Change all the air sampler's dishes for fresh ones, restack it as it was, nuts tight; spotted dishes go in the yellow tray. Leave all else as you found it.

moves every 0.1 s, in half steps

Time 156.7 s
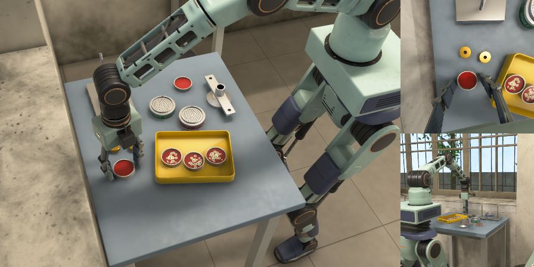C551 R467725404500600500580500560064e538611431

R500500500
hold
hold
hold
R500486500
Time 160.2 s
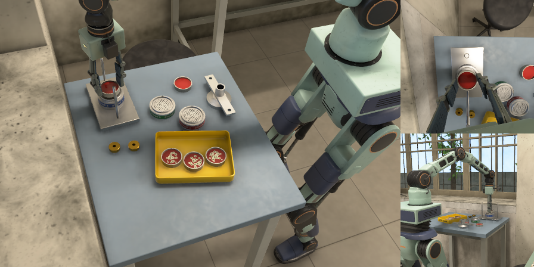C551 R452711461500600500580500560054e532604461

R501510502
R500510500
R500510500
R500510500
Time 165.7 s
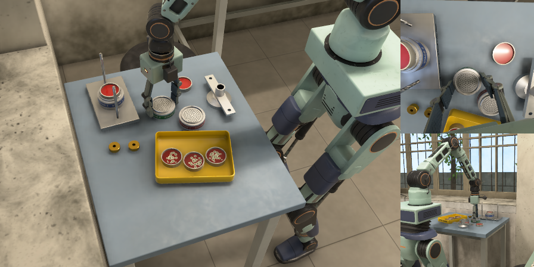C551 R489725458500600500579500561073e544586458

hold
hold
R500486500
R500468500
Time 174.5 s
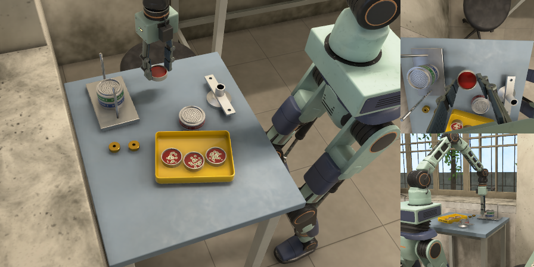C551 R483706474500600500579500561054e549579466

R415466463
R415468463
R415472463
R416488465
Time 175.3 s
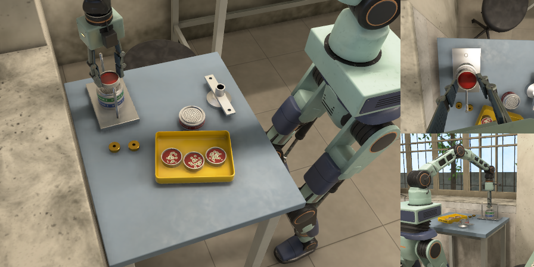C551 R453703461501600500579499561054e534601461

R498514501
hold
hold
R500500500
hold
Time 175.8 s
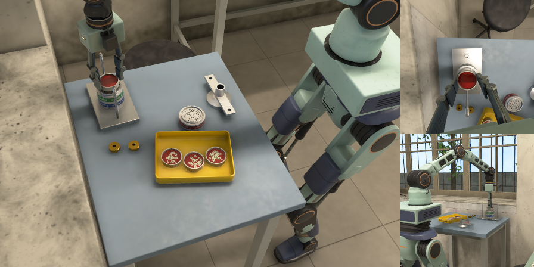C551 R453705461500600500579500561054e534601461

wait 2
R500502500
R500506500
R500510500
R500510500
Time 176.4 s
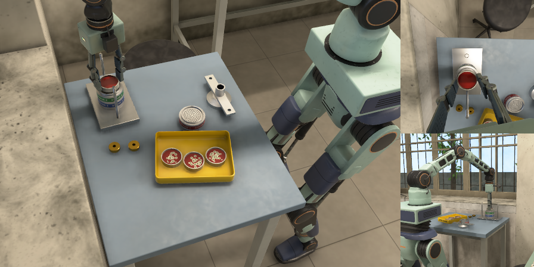C551 R452706461500600500579500561054e533601461

R500510500
R500510500
hold
R500504500
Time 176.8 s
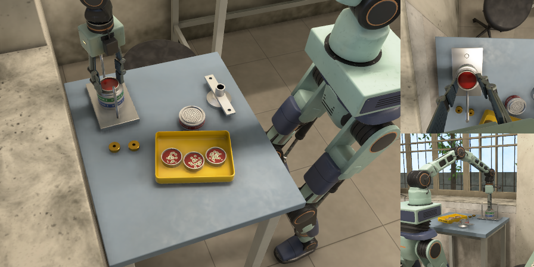C551 R452708461500600500579500561054e533602461

hold
hold
R500502500500502500514
hold
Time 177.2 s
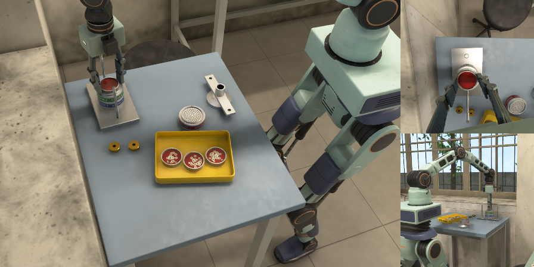C551 R452708461500600500580500560060e533603461

R500500500500500500500
hold
R500492500
R500480500
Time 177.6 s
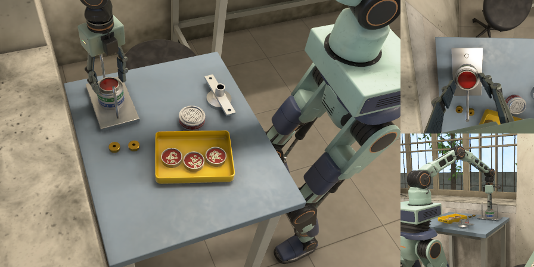C551 R452707461500600500580500560068e533602461

R500458500
R500436500
R511422498
R532420494
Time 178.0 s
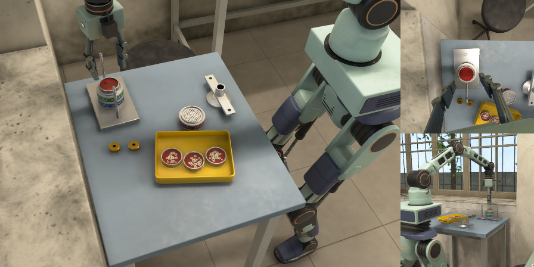C551 R454693461500600500580500560068e537596461

R558438487500500500524
R581470483
R595498481
R600514481
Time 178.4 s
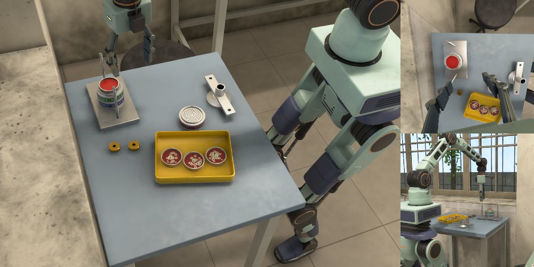C551 R472688457499600500580501561092e550579459

R598520481500500497500
R598522481
R598522481
R596524479
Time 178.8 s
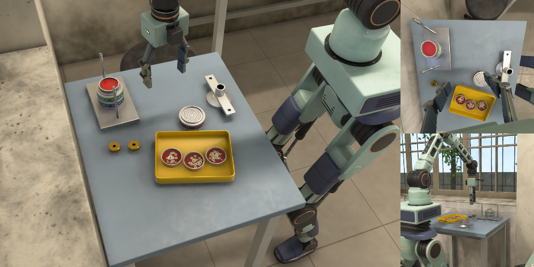C551 R494692453499600500580501560092e562569457

R592538481
R581554483
R560572487
R533586492
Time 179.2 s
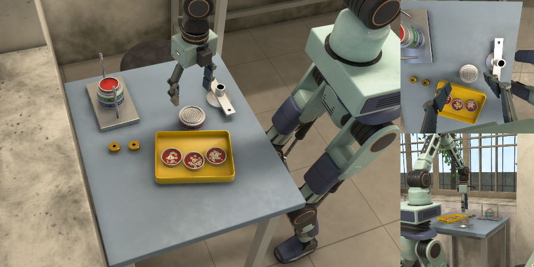C551 R510706449500600500580500560092e566567455

R513584497
R504566499
R500542500
R500522500
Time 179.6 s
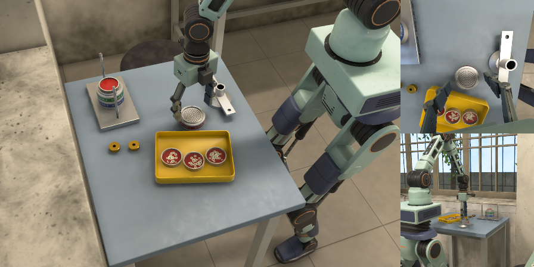C551 R510719449500600500580500560092e557574453

R500508500
R500502500
hold
hold
R500502500
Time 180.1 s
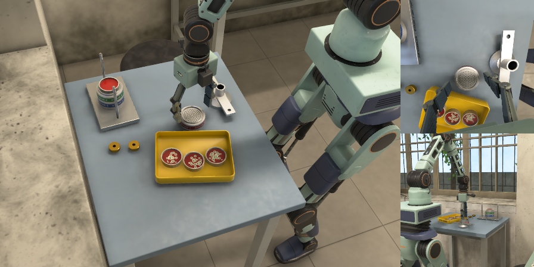C551 R510719449500600500580500560092e557574453

R500506500
R500510500
R499510498
R500510500
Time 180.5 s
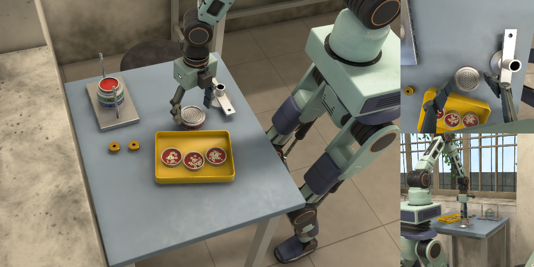C551 R510721449500600500580500560092e555575453

R500512500
R500512500
R500510500
R500510500
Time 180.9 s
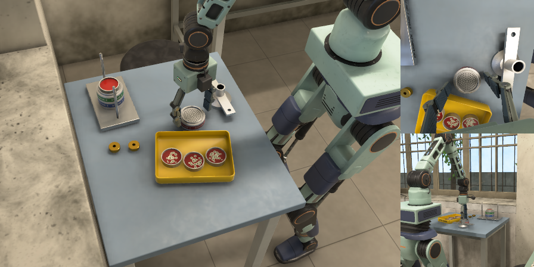C551 R510724449500600500580500560092e554577453

R500512500
R500510500
hold
hold
R500500500500500500472
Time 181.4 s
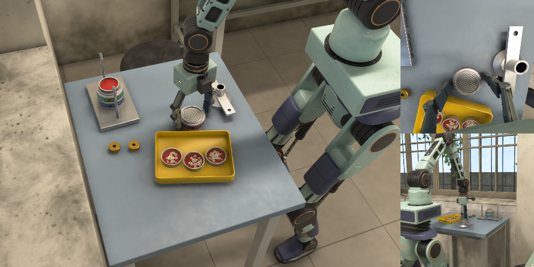C551 R510725449500600500580500560092e553578452

hold
hold
hold
hold
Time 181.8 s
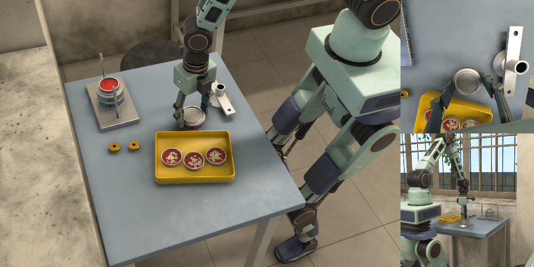C551 R510725449500600500580500560073e552578452

hold
hold
hold
R500484500e506490510
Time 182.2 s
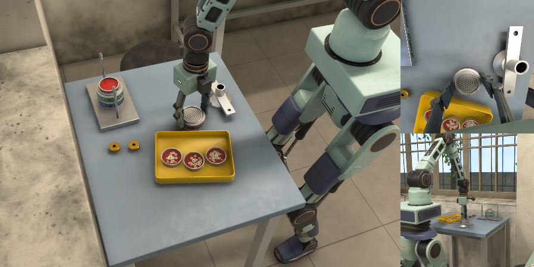C551 R510725449500600500580500560072e552578452

R498468501e519478513
R494446502
R487428503
R466418506
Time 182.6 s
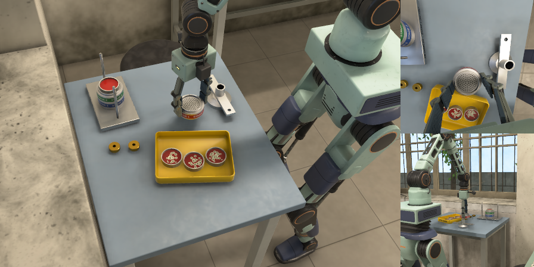C551 R508712450500600500580500560072e559572455

R444418512
R425432515
R415444518
R411452520
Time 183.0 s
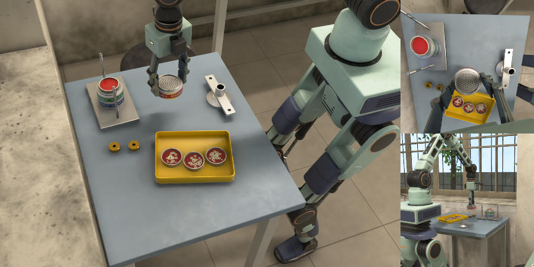C551 R491697453501600500580499560072e560571457

R408454519
R407454521
R408456519
R407458518
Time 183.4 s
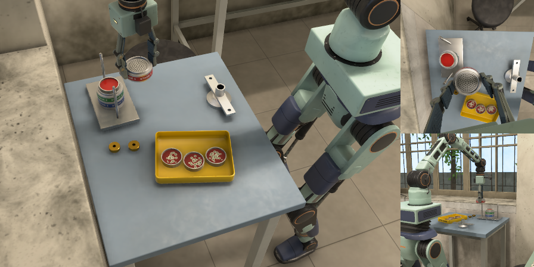C551 R471687457501600500580499561072e551578459

R407464518
R410492518
R421528516
R450566509
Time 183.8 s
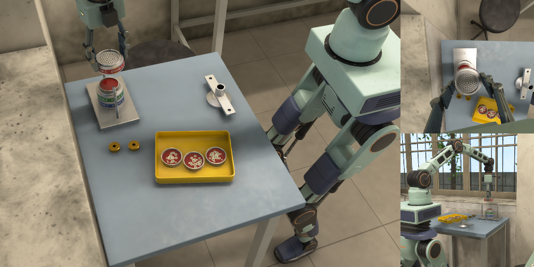C551 R453689461501600500580499560072e538593462

R479588503
R496578498
R502556499
R502532499
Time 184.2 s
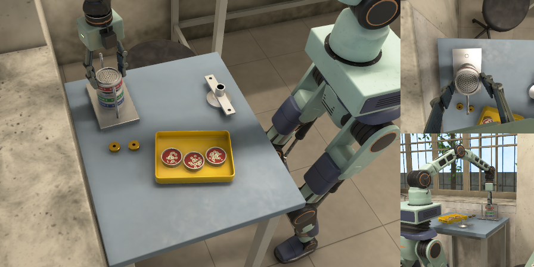C551 R452704461500600500580500560072e534601462

R500516500
hold
R500500500
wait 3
R500502500
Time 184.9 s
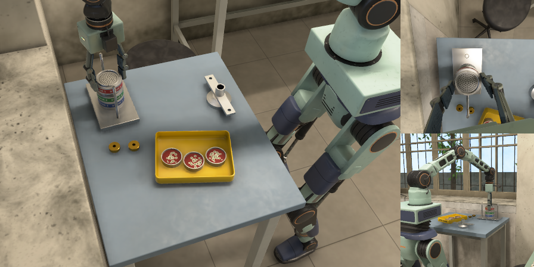C551 R452706461500600500580500560072e533601461

R500506500
R500508500
R500508500
R500508500
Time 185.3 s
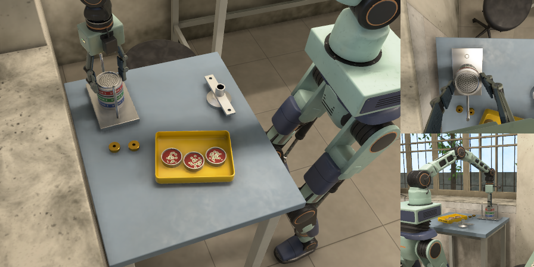C551 R452707461500600500580500560072e533602461

R500510500
hold
hold
hold
R500502500500500500517
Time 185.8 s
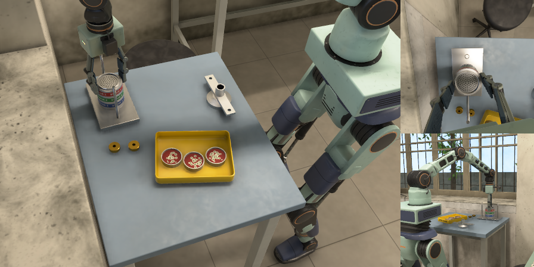C551 R452708461500600500580500560072e532603461

hold
hold
hold
hold
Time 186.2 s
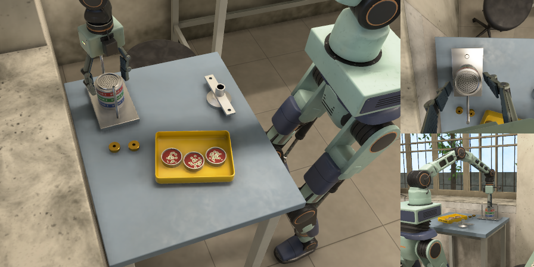C551 R452709461500600500580500560090e532603461

hold
R500492500
R500480500
R506460500
R511442501
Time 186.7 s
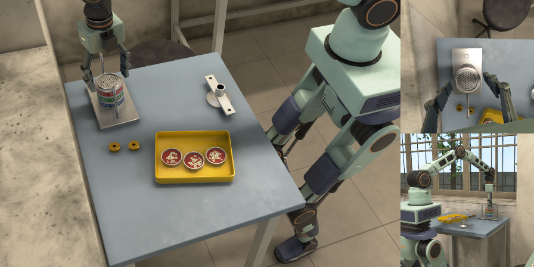C551 R453704461500600500580500560090e534600461

R532438504
R565454507
R589476510500500500460
R597496511500500500460
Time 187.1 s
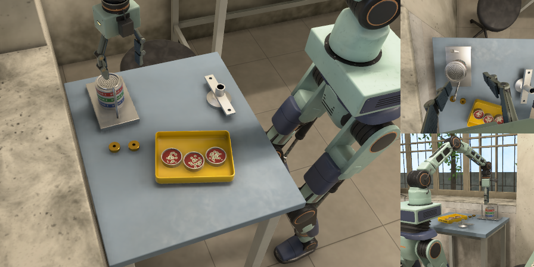C551 R465694463499600500580501560088e544585462

R599508509500500497460
R599514509
R600514511
R600514511
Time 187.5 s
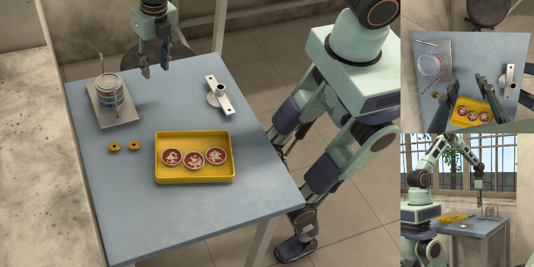C551 R487697465499600500580501560048e557573462

R600514511
R600512511
R600512511
R600514511
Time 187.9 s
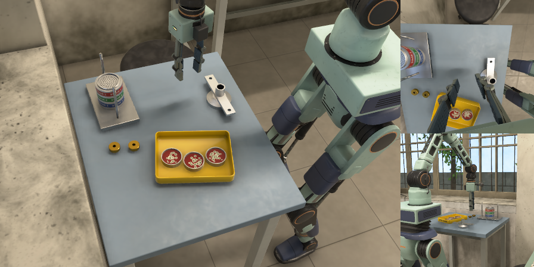C551 R509699467500600500580501560048e568564464

R596520509
R591530510
R570536507
R541540504
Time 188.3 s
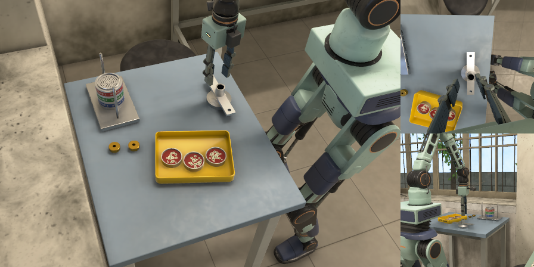C551 R528705469500600500580500560048e575561465

R517534501
R503520500
R500508500500500500500
hold
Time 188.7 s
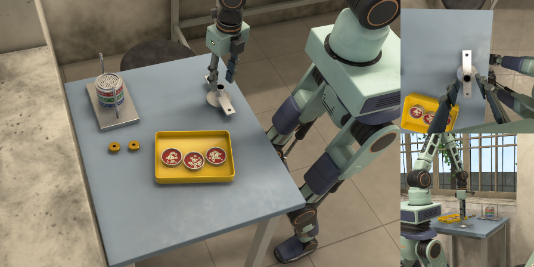C551 R530710469500600500580500560048e571563465

hold
hold
R500502500
R499506498
R499508498
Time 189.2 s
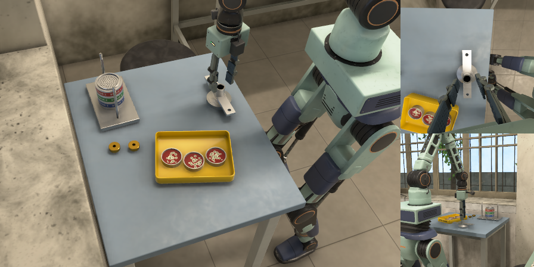C551 R530711469500600500580500560048e570563465

R497508500
R500510500
R500510500
R500510500
